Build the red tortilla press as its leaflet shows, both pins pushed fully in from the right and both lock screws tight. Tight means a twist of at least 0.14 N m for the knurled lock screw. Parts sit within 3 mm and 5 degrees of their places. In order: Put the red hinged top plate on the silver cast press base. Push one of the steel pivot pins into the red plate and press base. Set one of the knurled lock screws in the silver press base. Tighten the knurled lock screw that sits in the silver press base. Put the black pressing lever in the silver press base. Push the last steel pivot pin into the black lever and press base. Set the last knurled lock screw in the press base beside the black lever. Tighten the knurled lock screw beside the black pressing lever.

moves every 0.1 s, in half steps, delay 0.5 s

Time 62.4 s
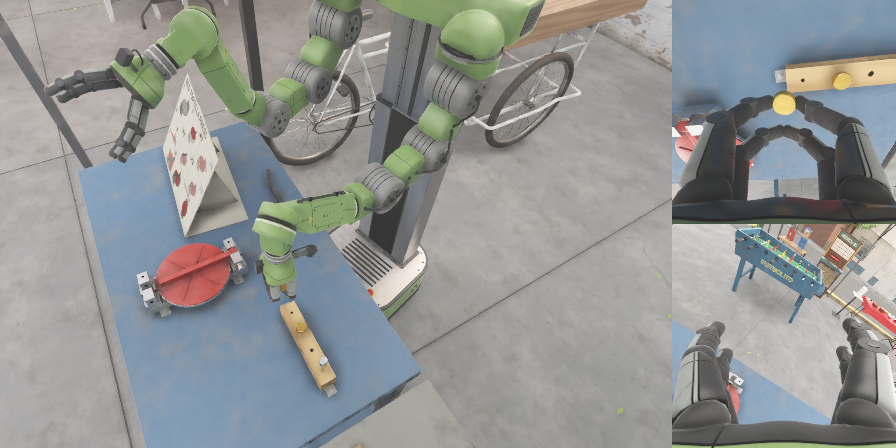C552 R399613394432536436427454552126t518426647i518574647m482574647r482426647e465658465 L478710366493600497545500411018t519517645i518483646m482495641r482505641e537672416

L481486528500444500500e483478510
Re498500496 L481488528500442500500e483478510
L479488529500442500500
L479490531500442500500
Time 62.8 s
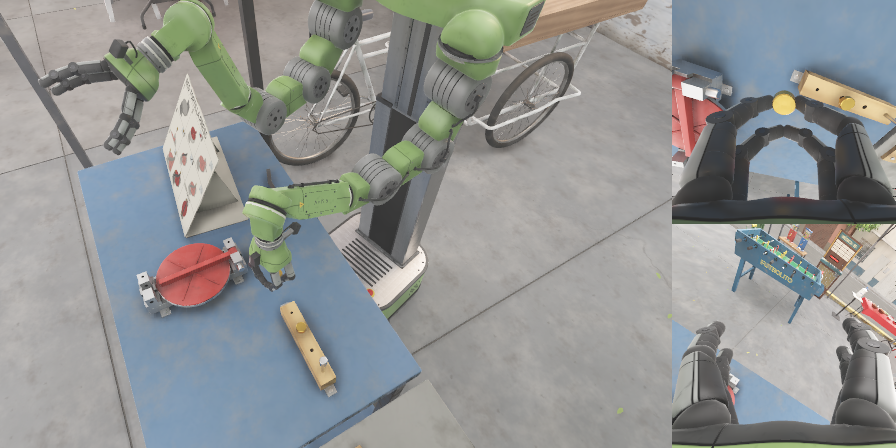C552 R397612396432536436427454551126t518426647i518574647m482574647r482426647e463657466 L474707371495600495579501438018t519517645i518483646m482495641r482505641e535668419

L481492530500442500500
L481490530500442502500
L479490529500442502500
L479494529502442500500
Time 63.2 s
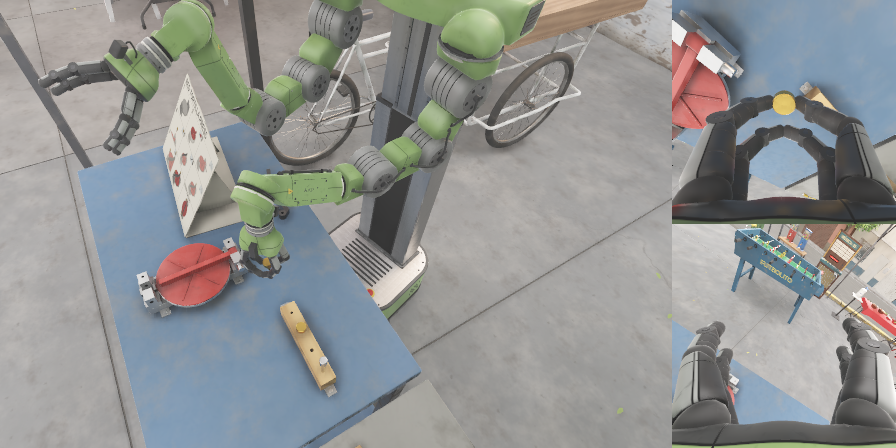C552 R397612396432536436427454551126t518426647i518574647m482574647r482426647e463657465 L469704377498600493598500478018t519517645i518483646m482495641r482505641e532664422

L479494531502442500500
L481494530500444500500
L479494531500442502500e481486506
L479494531500442502500e478494505
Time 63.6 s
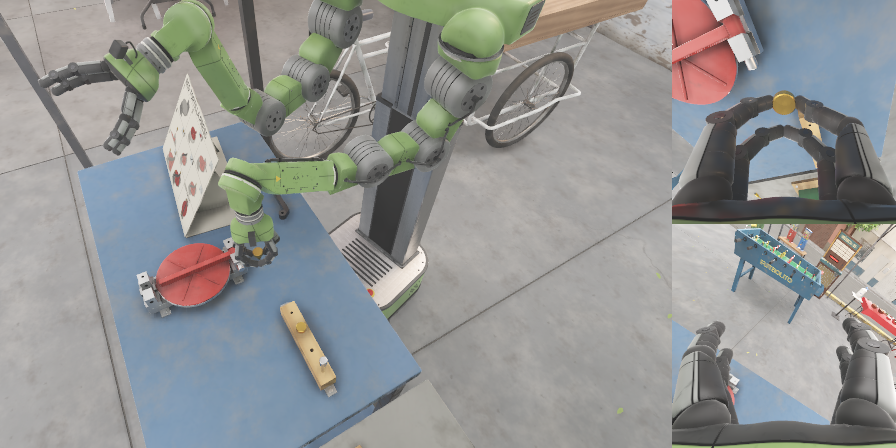C552 R397612396432536436427454551126t518426647i518574647m482574647r482426647e463657465 L465702383501600493597500522018t519517645i518483646m482495641r482505641e529658425

L481496530500442500500e478492505
L481496528500442500500e478490505
L479500529500442500500e478494505
Re498500500 L479500529500442500500e478498505
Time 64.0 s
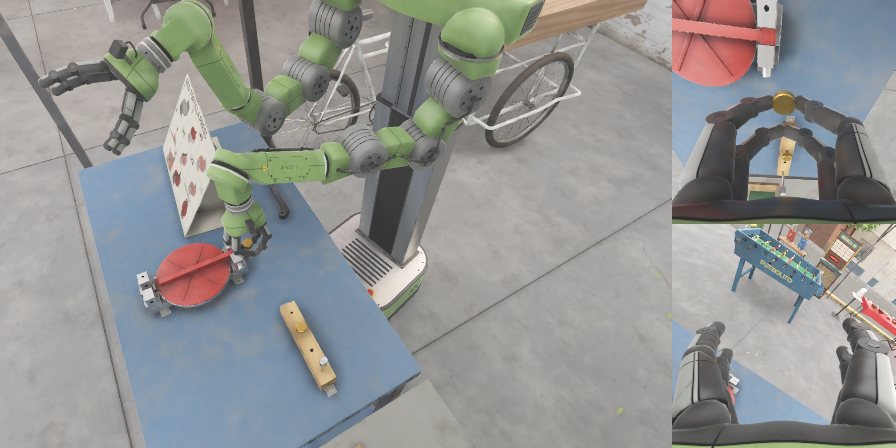C552 R397612396432536436427454551126t518426647i518574647m482574647r482426647e463657465 L460702389505600495579500562018t519517645i518483646m482495641r482505641e526652427

L479500529500442502500e482496504
L481502530500442502500e483496506
Re498500502 L481504528500442500500e480500504
L481508528500442500500e482500504
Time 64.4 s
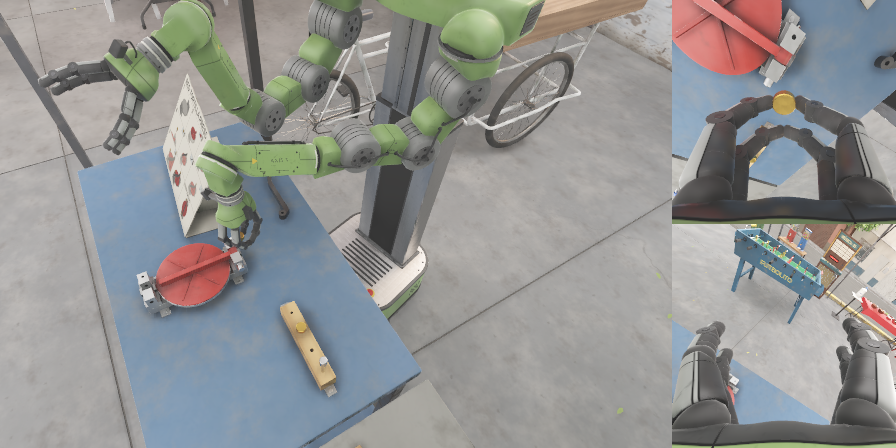C552 R397612396432536436427454551126t518426647i518574647m482574647r482426647e463657465 L455701396506600497544500590018t519517645i518483646m482495641r482505641e521650428

L481510526500442502500e486496504
L483516526500442502500e488498503
Re500500502 L485520524500446502500e486512504
Re500500504 L490530519500466500500e490522503
